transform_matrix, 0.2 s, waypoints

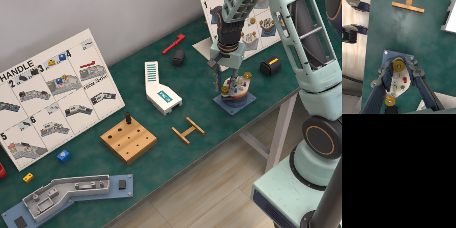R 467 -95 105, 0 0 -100, 88 47 0, 31. Base. Camera -213 609 1116, 53 -37 -76, -62 -79 -4
matrix: -0.470 0.883 0.003 0.467 0.883 0.470 -0.004 -0.095 -0.005 0.001 -1.000 0.105; gripper: 0.031
base: 0.000 0.000 0.000

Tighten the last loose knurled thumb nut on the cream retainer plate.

matrix: -0.771 0.637 0.000 0.467 0.637 0.771 -0.001 -0.095 -0.001 0.000 -1.000 0.105
